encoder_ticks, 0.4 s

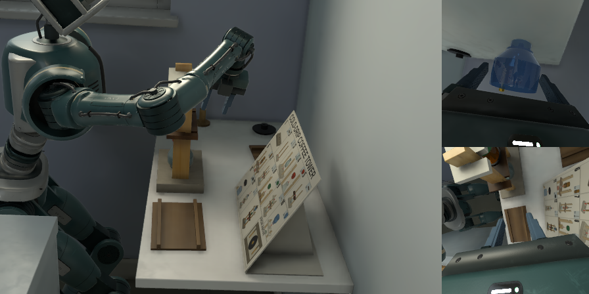R joints 109 50 -87 94 124 -96 -30, 435 -181 314, -14 36 -92, 97 -11 -19, 45. L joints 3 36 -22 125 -21 -95 -109, 440 362 61, 59 61 -53, -71 70 0, 108. Torso joints 330. Base. Camera 77 -1622 890, 23 88 -42, 97 -23 6
3285,2612,1063,3119,3462,959,1703,45,2081,2461,1795,3468,1806,972,810,108,330,0,0,2048

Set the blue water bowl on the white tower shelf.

3285,2612,1063,3119,3462,959,1703,45,2085,2461,1796,3466,1811,969,805,82,330,0,0,2048
